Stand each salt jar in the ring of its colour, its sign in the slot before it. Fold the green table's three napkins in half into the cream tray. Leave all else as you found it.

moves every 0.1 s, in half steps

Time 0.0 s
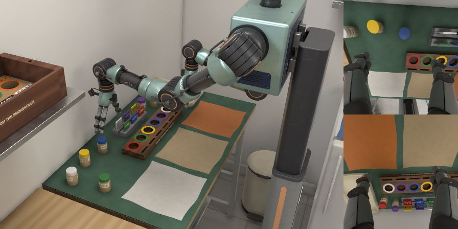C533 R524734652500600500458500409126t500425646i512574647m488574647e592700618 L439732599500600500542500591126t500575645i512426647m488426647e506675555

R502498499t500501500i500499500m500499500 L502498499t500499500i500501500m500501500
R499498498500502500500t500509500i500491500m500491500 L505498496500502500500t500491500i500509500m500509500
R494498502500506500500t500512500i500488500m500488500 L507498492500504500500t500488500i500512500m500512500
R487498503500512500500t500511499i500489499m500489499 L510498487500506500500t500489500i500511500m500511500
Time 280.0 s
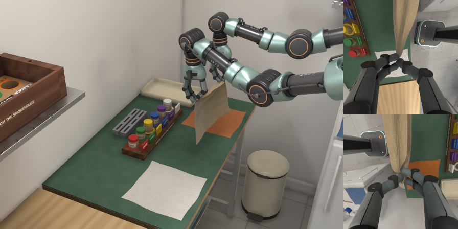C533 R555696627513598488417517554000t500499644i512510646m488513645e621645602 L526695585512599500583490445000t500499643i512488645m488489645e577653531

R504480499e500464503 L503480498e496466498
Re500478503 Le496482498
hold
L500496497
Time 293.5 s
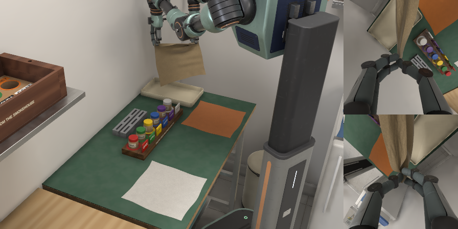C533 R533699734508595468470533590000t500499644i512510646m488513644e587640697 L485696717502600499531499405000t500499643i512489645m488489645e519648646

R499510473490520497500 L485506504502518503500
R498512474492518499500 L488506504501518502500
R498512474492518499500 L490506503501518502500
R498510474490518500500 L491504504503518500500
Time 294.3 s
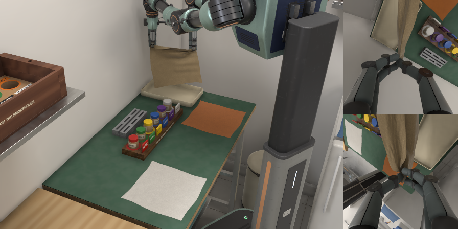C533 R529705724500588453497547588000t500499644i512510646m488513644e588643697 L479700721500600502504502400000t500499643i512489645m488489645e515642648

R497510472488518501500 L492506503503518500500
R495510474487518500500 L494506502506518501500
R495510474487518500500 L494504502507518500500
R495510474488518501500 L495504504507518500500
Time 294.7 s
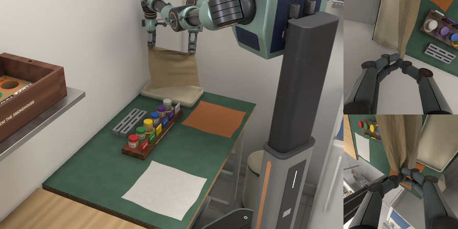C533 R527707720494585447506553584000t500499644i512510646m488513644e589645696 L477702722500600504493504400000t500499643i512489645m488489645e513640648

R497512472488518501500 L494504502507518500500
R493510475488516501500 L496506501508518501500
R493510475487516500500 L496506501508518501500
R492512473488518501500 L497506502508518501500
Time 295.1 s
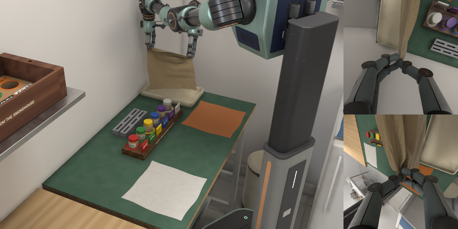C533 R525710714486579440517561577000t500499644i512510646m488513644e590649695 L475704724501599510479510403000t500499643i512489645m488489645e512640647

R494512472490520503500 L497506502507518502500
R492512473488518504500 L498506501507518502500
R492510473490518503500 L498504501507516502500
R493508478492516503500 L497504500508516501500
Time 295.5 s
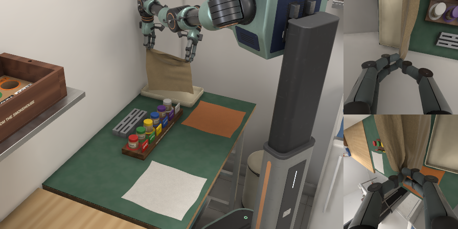C533 R522713710476574437525567569000t500499644i512510646m488512644e592655691 L474705726502599515467514407000t500499643i512489645m488489645e511640647

R493508478492514503500 L500504500506514501500
R495506484494510502500 L500502497506510501500
R497504487496508501500 L502498499503506500500
hold
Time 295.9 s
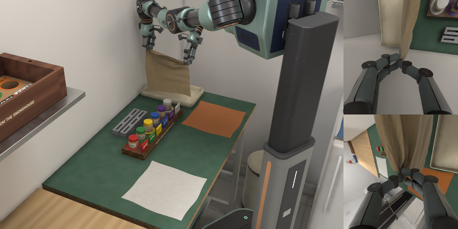C533 R520715707470571436529570565000t500499644i512510646m488512644e594659688 L474707726503598518460517410000t500499643i512489645m488489645e511641646

hold
R503496498t500517490
hold
hold
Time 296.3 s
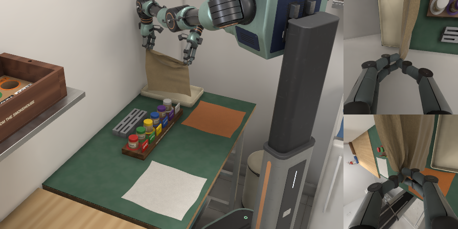C533 R520715707469571436530571564000t500499644i512510646m488512644e594659688 L474707727503598518460517410000t500499643i512490645m488489645e511640646

hold
hold
hold
hold
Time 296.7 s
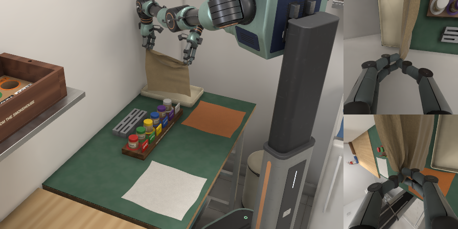C533 R520715707469571436530571564000t500499644i512510646m488512644e594659688 L474707727503598518460517410000t500499643i512490645m488489645e511640646

hold
R503500498
R504504499 L505498494503502500500
R506508501503500500500 L506500495504502499500
R507510502504500499500 L508502497504500499500
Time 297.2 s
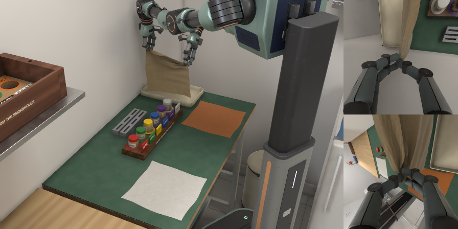C533 R520716707469571437530570565000t500499644i512510646m488512644e594659689 L474707727504598519459519411000t500499643i512490645m488489645e511642646

R506514505506500498500 L507500500504500499500
R506516505508500497500 L509504498503500498500
R506518505508500497500 L507504500505500496500
R505518506506500498500 L507504500506500498500
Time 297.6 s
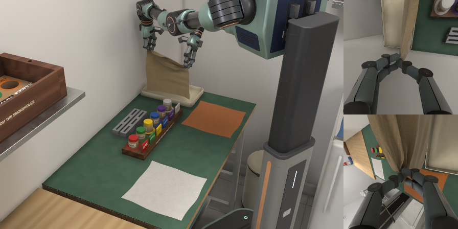C533 R521720709471575440531567568000t500499644i512510646m488512644e594658689 L475708728505597522460522411000t500499643i512490645m488489645e511643645

R505518506506500498500 L507506500506500498500
R506518505508500497500 L507506500506500498500
R508518504508500497500 L507508500506500498500
R508518504507500500500 L507508500506500498500
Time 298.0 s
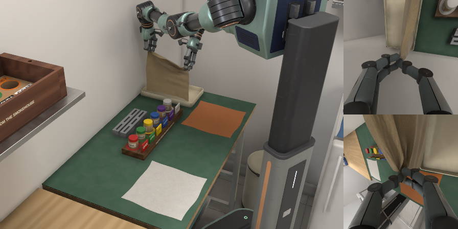C533 R521725711472578444532563571000t500499644i512510646m488512644e593657691 L476711728507596526460527412000t500499643i512490645m488489645e512646644

R507518502507502500500 L507508500506500498500
R507520502509502498500 L507508500504500499500
R507520502509502498500 L507510500507500500500
R507520502507502500500 L507512502507500500500
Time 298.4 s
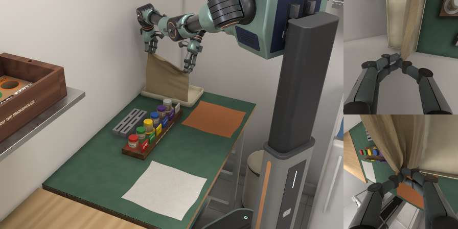C533 R521729712472581448534559574000t500499644i512510646m488512644e593657690 L477713729508595530460531414000t500499643i512490645m488489645e512648643

R507520502507502500500 L507514502506498498500
R508516504509502498500 L508510504506498498500
R509514506508502497500 L508508504509500498500
R509510508509502496500 L508508507510500500500
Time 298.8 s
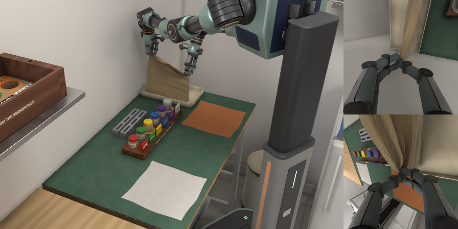C533 R522734714473584453536554576000t500499644i512510646m488512644e594658689 L478716731509593535461535415000t500499643i512490645m488489645e512650642

R510506510510500497500 L507506510512498499500
R513506513512500496500 L510506513513498497500
R512506516511500494500 L511506514513498497500
R512506516511500494500 L512506516513496500500
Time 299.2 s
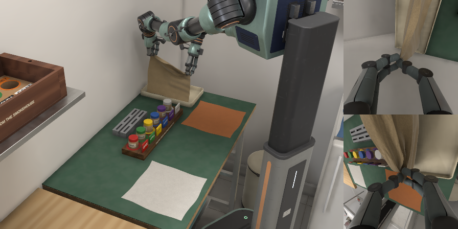C533 R524735718475588460537547580000t500499644i512510646m488512644e594658689 L479718735510590543463543418000t500499643i512490645m488489645e513651641

R514506515509500496500 L512508516514496499500
R513508513510500497500 L511510511514496499500
R511510511510500497500 L510510510513496500500
R509512508510500497500 L509510508513496500500
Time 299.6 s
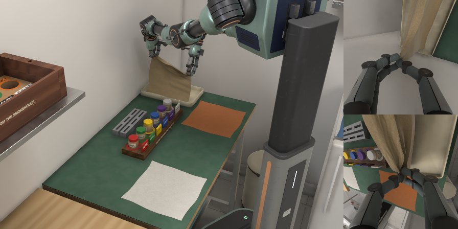C533 R525738721477591465538541583000t500499644i512510646m488512644e594659689 L481721738509586550465550420000t500499643i512490645m488489645e515654640

R510510507509502498500 L508512507512498499500
R509508506506502498500 L506510505510498500500
R508508504506500498500 L505506504507498500500m500514494
R507504502 L506504501506498501500
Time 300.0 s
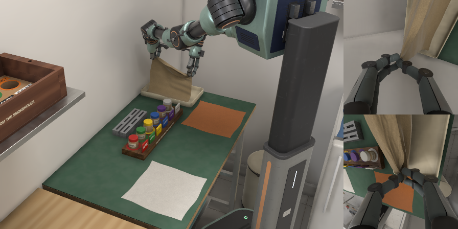C533 R527740724479593470539536585000t500499644i512510646m488512644e594659689 L482723740508582556467556424000t500499643i512490645m488489645e515656639

L503500498503498500500
R505498496
L503494498
hold
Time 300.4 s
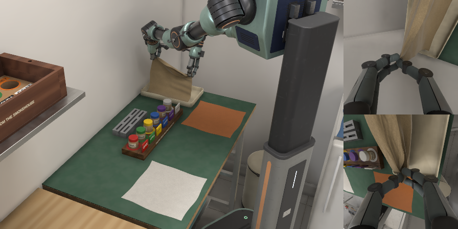C533 R527741724479593470539536585000t500499644i512510646m488512644e594659689 L482724740508582557468556424000t500499643i512490645m488489645e516656639

hold
hold
hold
hold
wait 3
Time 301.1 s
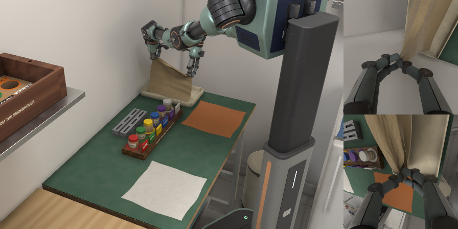C533 R527741724479593470539536585000t500499644i512510646m488512644e594659689 L482724740508582557468556424000t500499643i512490645m488489645e516656639

R502498499
R500498503
R499496508
R500494507
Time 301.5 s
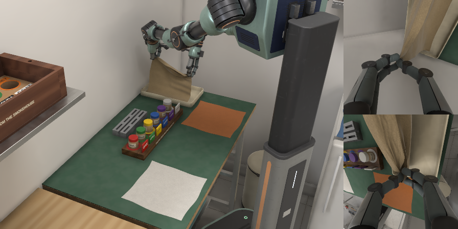C533 R526741725479593470539536585000t500499644i512510646m488512644e592654692 L482724741508582557468556424000t500499643i512490645m488489645e516656639

hold
hold
hold
hold
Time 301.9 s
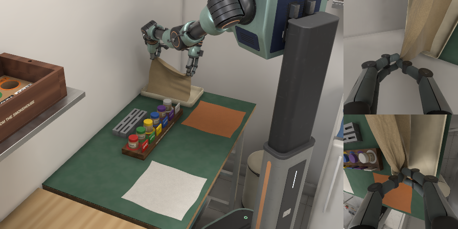C533 R525741726479593470539536585000t500499644i512510646m488512644e591651694 L482724741508582557468556424000t500499643i512490645m488489645e516656639

hold
R505494496e503504498
Re506520491
Re509536486 Le500510500
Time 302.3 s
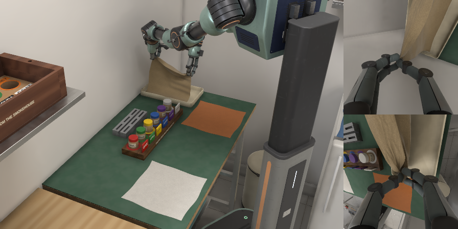C533 R526741726479593470539536585000t500499644i512510646m488512644e592653693 L482724740508582557468556424000t500499643i512490645m488489645e516657639

Re508542484 L504494495e500520497
Re507544487 Le502524499
Re505546486 Le502530499
Re503546488 L503496498e500532500
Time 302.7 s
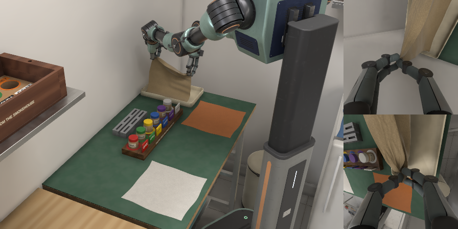C533 R526741726479593471539536585000t500499644i512510646m488512644e594663689 L482723740508582557468556424000t500499643i512490645m488489645e517663638

Re503548490 Le501536502
Re501546492 Le501538502
Re500548493 Le500542503
Re498546494 Le498540504
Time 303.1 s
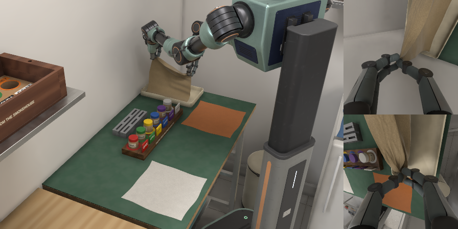C533 R526740726479593471539536585000t500499644i512510646m488512644e595675687 L482724740508582557468556424000t500499643i512490645m488489645e518673637

Re498544497 Le498538504
Re496542498 Le496536505
R502496499500500500500e496540501 Le496536505
Re496536501 Le495532506
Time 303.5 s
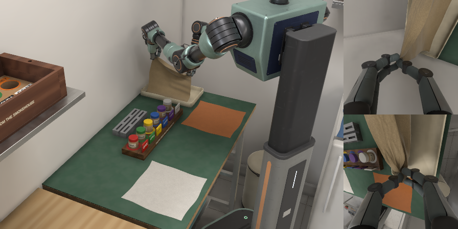C533 R526740725479593471539536585000t500499644i512510646m488512644e594685685 L482724740508582557468556424000t500499643i512490645m488489645e518682638

Re494534502 Le495530506
R502498496e495530504 Le495526506
Re495524504 Le495520506
Re496518505 L502498499e495516506
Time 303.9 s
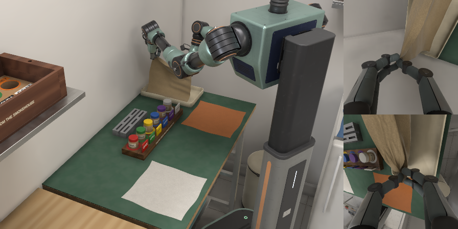C533 R526740725479593471539536585000t500499644i512510646m488512644e594692685 L482723740508582557468556424000t500499643i512490645m488489645e518688639

R502500499e496514505 Le495512504
Re496508505
L502500496
hold
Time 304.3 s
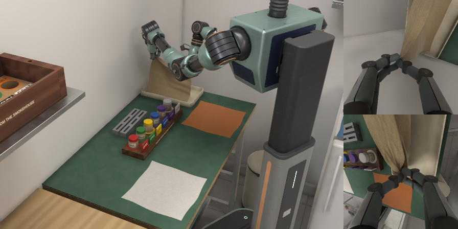C533 R526740726479593471539536585000t500499644i512510646m488512644e593695685 L482723740508582557468556424000t500499643i512490645m488489645e518691639

hold
L502498499
hold
hold
hold
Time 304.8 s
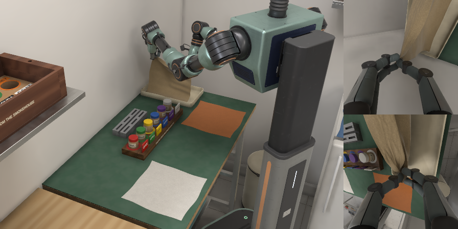C533 R526741725479593471539536585000t500499644i512510646m488512644e593695685 L482724740508582557468556424000t500499643i512490645m488489645e518691639

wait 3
R503504498e498506504 L503504498e497504502
R503520498e498520504 L503520498e497520502
R503538498e498536504 L502536496e497536502
R502546499e498540504 L500546497e496542501
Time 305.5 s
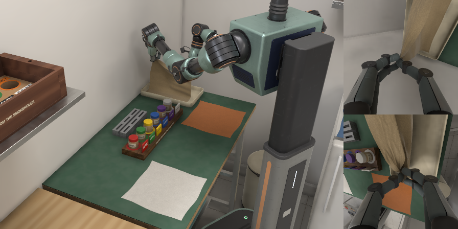C533 R526745725479593471539536585000t500499644i512510646m488512644e593699685 L482728740508582557468556424000t500499643i512490645m488489645e518695639

R502546499e498542504 L500548497e497542502
R500538497e498540504 L502538499e497538502
R500522497e498526504 L503522498e497524502
L503504498
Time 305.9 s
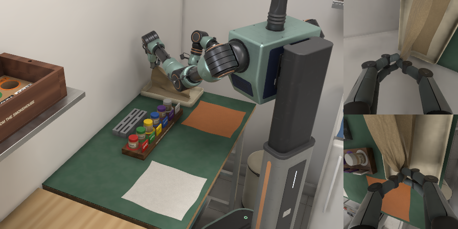C533 R526753725479593471539536585000t500499644i512510646m488512644e593708685 L482736740508582557468556424000t500499643i512490645m488489645e518704639

hold
R503498498
hold
hold
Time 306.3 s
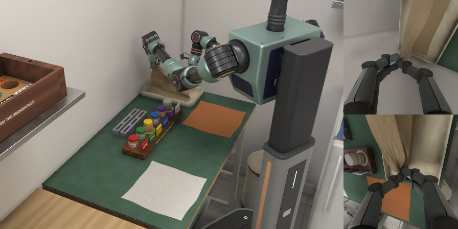C533 R526753725479593471539536585000t500499644i512510646m488512644e593707685 L482736740508582557468556424000t500499643i512490645m488489645e518704639

hold
hold
hold
hold
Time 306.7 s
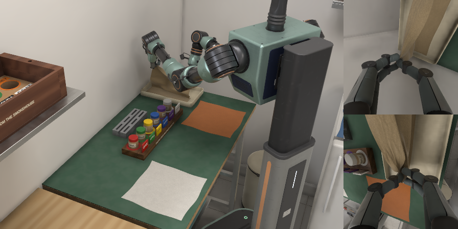C533 R526753725479593471539536585000t500499644i512510646m488512644e593707685 L482736740508582557468556424000t500499643i512490645m488489645e518704639

R503498500 L502498503
R505500504502500499500 L505498506500502500500
R507500510500500497500 L507500512499502498500
R508500514502498496500 L509500518498502497500
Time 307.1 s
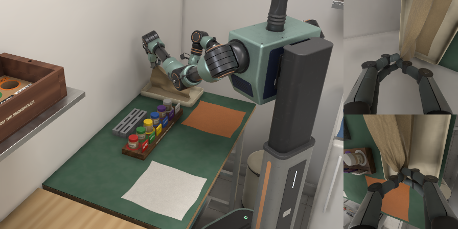C533 R526753726480593471540535585000t500499644i512510646m488512644e593707686 L483736742509582557467556424000t500499643i512490645m488489645e517702640

R509500516502498496500 L511502524496502498500
R511504517502498493500 L512502526496504498500
R511504517 L512504526496504498500
R511506517502498493500 L512504526498504497500
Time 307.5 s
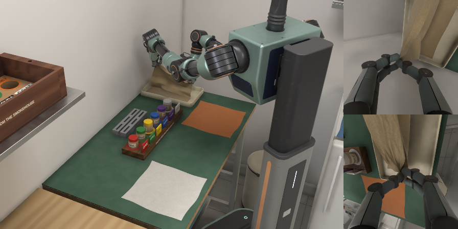C533 R528754730483594472540533586000t500499644i512510646m488512644e593704689 L485737746511583554467554423000t500499643i512490645m488489645e516694645

R509506516504498495500 L514506525500502497500
R509506516505498494500 L513506523505500496500
R510508513506500495500 L513508520510498497500
R510510513508500497500 L512510519516496498500
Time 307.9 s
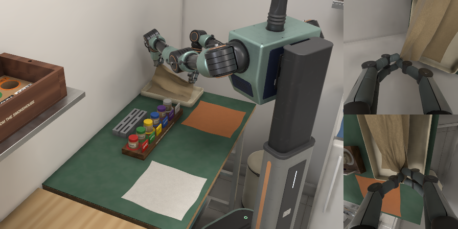C533 R529756734487596474540529587000t500499644i512510646m488512644e593702691 L487739752514583555467556424000t500499643i512490645m488489645e515686648

R510514510508500497500 L512516516517494499500
R509514511509500496500 L511514517517494499500
R507514510509500496500 L512512516516494498500
R506512508508500497500 L510510513513494497500
